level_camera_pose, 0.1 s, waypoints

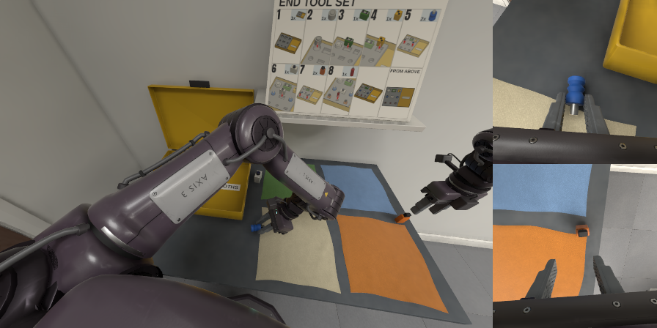R 567 475 265, 0 100 0, 100 0 1, 50. L 50 587 261, -61 79 -8, -12 1 99, 25. Base. Head 22 45. Camera 607, 0 71 71, 100 0 0
R642619316500600500600500501050 L513647315439579492488501599025 B500500500 E500500

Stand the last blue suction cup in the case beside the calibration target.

R642619316500600500600500502050 L513642315439579493488500599022 E500502
